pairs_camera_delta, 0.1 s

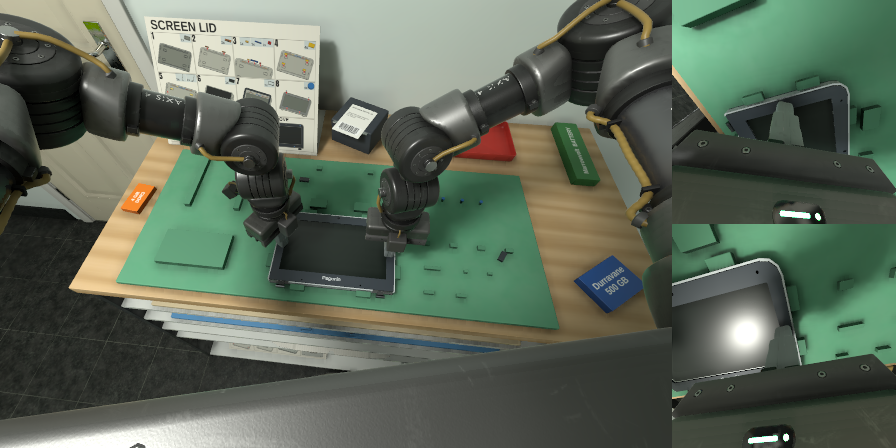R 113 56 664, 0 54 84, 99 9 -6, 0. L -117 35 677, 0 54 84, 59 -68 43, 0. Base. Head -7 58. Camera 632, 0 -53 -85

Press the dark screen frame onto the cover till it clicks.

R: position x=-1 y=+4 z=+6 | L: position x=+0 y=+4 z=+6 | base forward=+0 left=+0 turn_left=+0.0 | head pan=+0.2 tilt=+0.0
